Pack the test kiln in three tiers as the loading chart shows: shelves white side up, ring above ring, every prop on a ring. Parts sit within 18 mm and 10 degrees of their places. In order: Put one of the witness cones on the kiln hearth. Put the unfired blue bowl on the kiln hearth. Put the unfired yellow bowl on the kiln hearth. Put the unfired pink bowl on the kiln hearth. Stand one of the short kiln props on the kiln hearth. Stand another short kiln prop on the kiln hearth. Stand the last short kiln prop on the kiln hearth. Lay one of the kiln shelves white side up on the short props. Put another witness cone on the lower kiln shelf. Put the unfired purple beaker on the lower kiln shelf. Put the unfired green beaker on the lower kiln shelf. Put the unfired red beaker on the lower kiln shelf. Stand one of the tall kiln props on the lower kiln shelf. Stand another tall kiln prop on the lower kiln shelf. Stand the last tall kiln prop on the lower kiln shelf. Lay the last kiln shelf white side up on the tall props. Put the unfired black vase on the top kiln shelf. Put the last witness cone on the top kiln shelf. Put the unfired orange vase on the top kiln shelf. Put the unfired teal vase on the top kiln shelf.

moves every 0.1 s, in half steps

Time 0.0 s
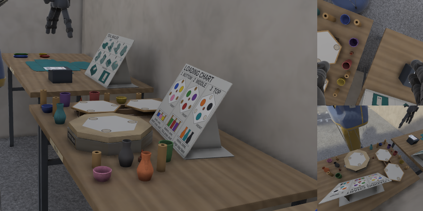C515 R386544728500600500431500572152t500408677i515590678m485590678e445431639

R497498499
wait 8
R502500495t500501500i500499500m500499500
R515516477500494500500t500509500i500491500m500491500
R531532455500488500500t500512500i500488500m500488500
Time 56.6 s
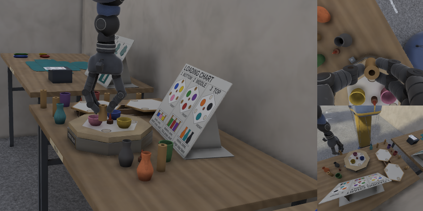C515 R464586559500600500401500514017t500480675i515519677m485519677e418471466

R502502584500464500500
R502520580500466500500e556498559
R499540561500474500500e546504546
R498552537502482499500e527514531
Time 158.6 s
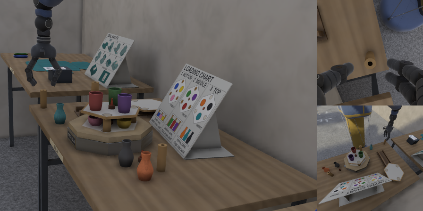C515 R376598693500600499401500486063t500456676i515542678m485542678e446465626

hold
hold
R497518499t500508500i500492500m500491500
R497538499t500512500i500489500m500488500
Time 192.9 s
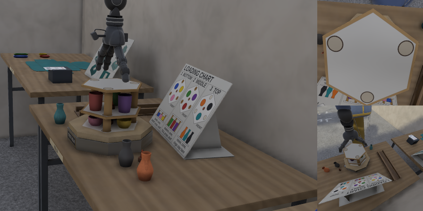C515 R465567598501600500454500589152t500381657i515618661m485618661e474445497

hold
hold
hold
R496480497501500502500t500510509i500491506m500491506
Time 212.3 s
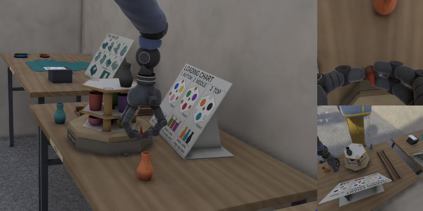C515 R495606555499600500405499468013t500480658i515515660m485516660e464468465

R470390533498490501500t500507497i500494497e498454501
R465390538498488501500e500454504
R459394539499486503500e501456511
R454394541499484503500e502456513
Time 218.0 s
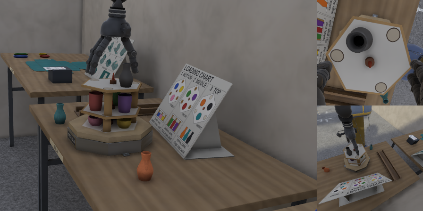C515 R466561598498600499416498445152t500411678i515590679m485589678e473437498

Rt500495498
R498494501t500503499i500496500m500496500
R504470500499502498500t500512500i500488500m500488500
R513444495500502496500t500512500m500488500
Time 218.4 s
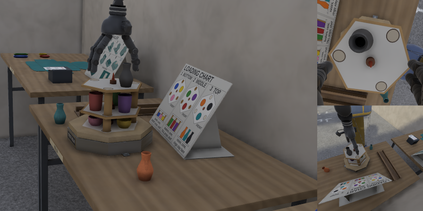C515 R467557598499600499416499446142t500417677i515581679m485582679e473436497

R529430483501506497500t500510499i500490499m500490499
R546434466502510499500t500507499i500490499m500489499e474468448
R559456444500516500500t500506500i500489500m500489500e468458445
R561482425499518498500t500506500i500488500m500488500e468476436
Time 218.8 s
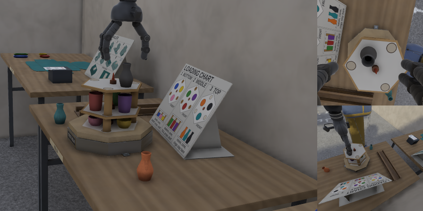C515 R477547589500600500412500453119t500427677i515569678m485568678e467428488

R553510410499520498500t500506500i500488500m500487500e473512424
R546528405500522500500t500507500i500488500m500488500e475534414
R535542404500524500500t500508500i500488500m500488500e476544420
R528548405499526498500t500509500i500488500m500488500e475546428
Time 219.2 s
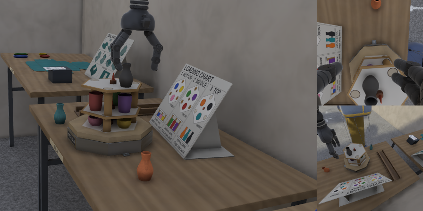C515 R487554569499600500405500468096t500435677i515554678m485553678e462433471

R525552407497526499500t500509500i500488500m500488500e475552428
R524554410499524498500t500509500i500490500m500495500e472560427
R521558409499524498500t500509500i500495500m500495500e470564428
R519560408499524498500t500509500i500497500m500496500e468552436
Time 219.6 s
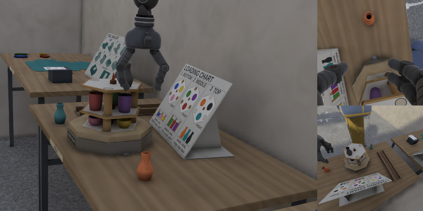C515 R493566549500600500401500486075t500446677i515544678m485545678e456444456

R519560410499522498500t500511500
R519560412499520498500t500502500i500496500m500497500
R519562414499518498500t500502500i500499500m500499500
R519566414497516499500t500502500i500498500m500498500
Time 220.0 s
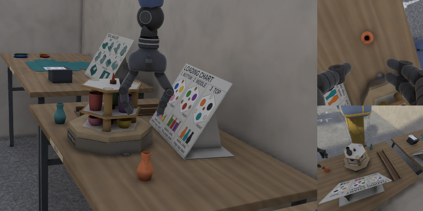C515 R498580530500600500400500500067t500452677i515541678m485542678e448454444

R518570424t500508499i500496499m500495499e481532471
R516572438499504498500t500501500i500500499m500499500
R510568462t500501500i500502500m500502500e494540487
R502560481e495554489
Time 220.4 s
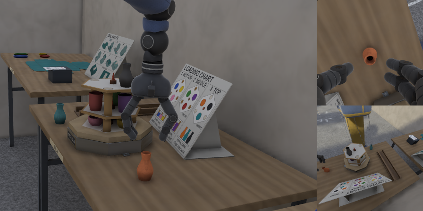C515 R501595519499600499400499503063t500456676i515541678m485541678e446461439

R497534495t500501500
R497510499
hold
hold
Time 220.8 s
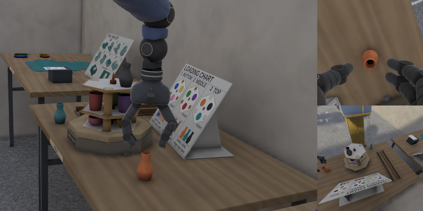C515 R501598519500600499400500503063t500456676i515542678m485542678e445465439

hold
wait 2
R497496504
R497496504
hold
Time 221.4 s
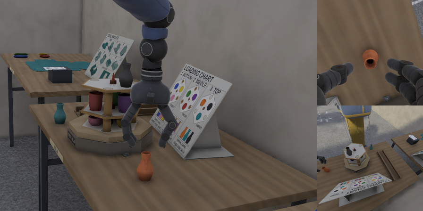C515 R501598519500600499400500503063t500456676i515542678m485542678e445465439

hold
R500516500t500508500i500492500m500492500e504518503
R500536500t500512500i500488500m500488500
R499546498t500512500i500488500m500488500e508530507
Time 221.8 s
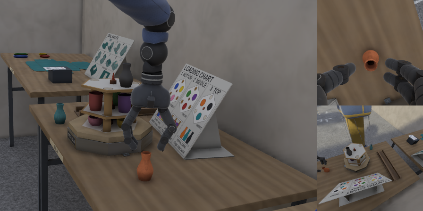C515 R501602519500600499400500503051t500463677i515536678m485536678e446467440

R498538501t500512500i500488500m500488500
R498526501t500512500i500488500m500489500
R496514502t500512500i500488500m500488500
R496506502t500502500i500498500m500498500
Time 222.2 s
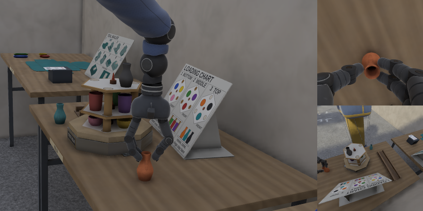C515 R502609519500600499400500503022t500478677i515522678m485522678e447471441

Rt500505498i500496499m500496499
R498498501t500508497i500495498m500494498
Rt500511497i500492498m500492498
Ri500493498m500492498
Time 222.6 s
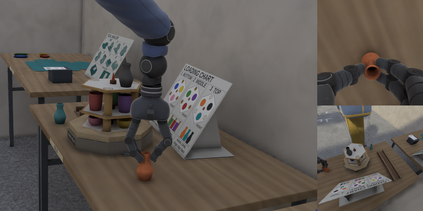C515 R502610519500600499400500503017t500480676i515519677m485520678e447471441

hold
Ri500493498m500492498
hold
R496492502
R496470502
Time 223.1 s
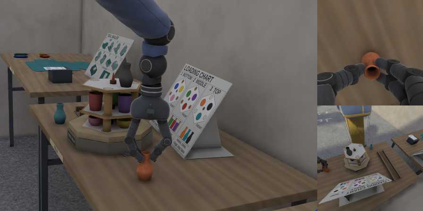C515 R501609519500600500400500503016t500481676i515518678m485520678e447471441

R497442508t500507497i500495498m500493497
R497420526m500494498
R497408547
R495410565t500509497i500494498m500492498e522466527
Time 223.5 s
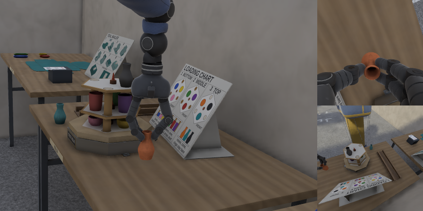C515 R501592525501600500400501503016t500481676i515519678m485520678e447467440

R497416578i500493498m500491497
R498424586t500510497
R498428589501500502500t500510496
R498428590e537468555
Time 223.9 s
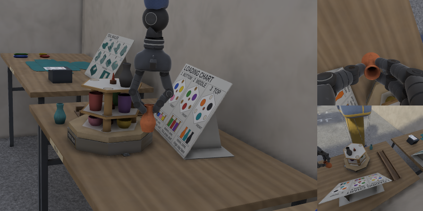C515 R501577543500600500400500503015t500481676i515519678m485519678e454460449

R497430591e538460562
R495432592e538442571
R496432594e535438574
R497434596e532450573
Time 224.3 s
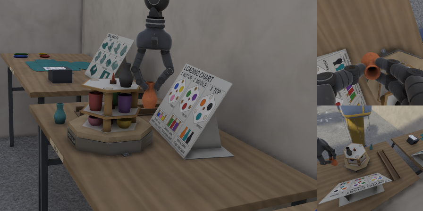C515 R501563562500600500400500503015t500481676i515519678m485520678e461448464

R494436595e529446580
R489436595e523434582
R484436593e520446575
R477440592e519462573
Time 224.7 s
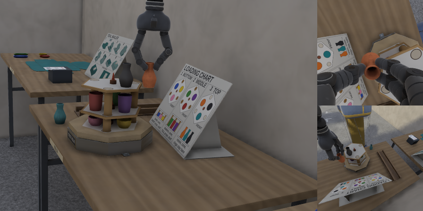C515 R499551582500600500400500503015t500481676i515519678m485520678e467436481

R469442594e516464572
R458448590e507444577
R444454589e504444574
R429464581e505462563
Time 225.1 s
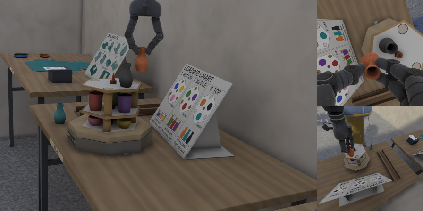C515 R489541601500600500400500503015t500481676i515519678m485520678e468425497

R417480571e508484552
R410500557e510500546
R410520543e513512538
R429538529e514524529
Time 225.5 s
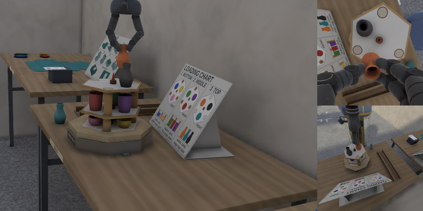C515 R471543612501600500400501503015t500481676i515519678m485520678e470422508

R453550517e515532521
R476554505e514536511
R492542502
R496524500
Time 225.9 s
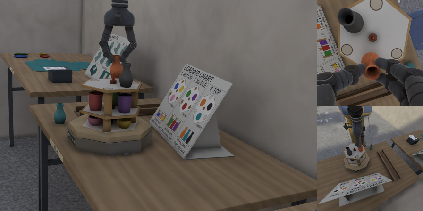C515 R468553613500600500400500503015t500481676i515519678m485520678e473428512

hold
hold
hold
hold
hold
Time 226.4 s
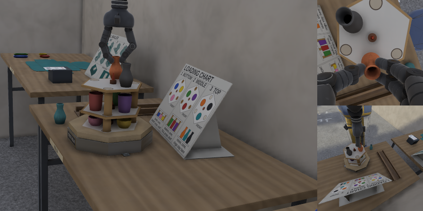C515 R467554613500600500400500503015t500481676i515519678m485520678e473429512

R500500500
R499502498
R499506498
R497506499
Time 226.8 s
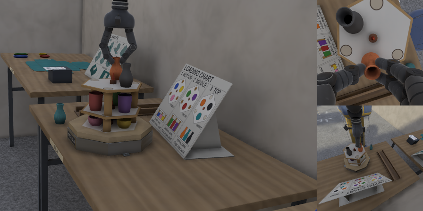C515 R468555612500600500400500503015t500481676i515519678m485520678e473429512

R498506501
R496506502
R496506502
R496496502
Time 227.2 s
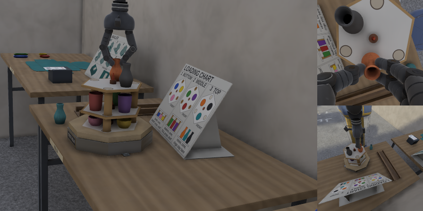C515 R468556612500600500400500503015t500481676i515518678m485519678e474430512

hold
hold
hold
hold
hold
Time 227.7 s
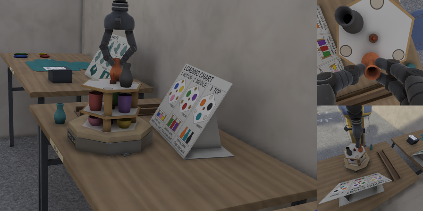C515 R468556613500600500400500503015t500481676i515518678m485519678e474430512

Rt500505499i500496499m500495499
Rt500499500i500499500m500499500
Rt500499500i500502500m500501500
Rt500498500i500503500m500503500
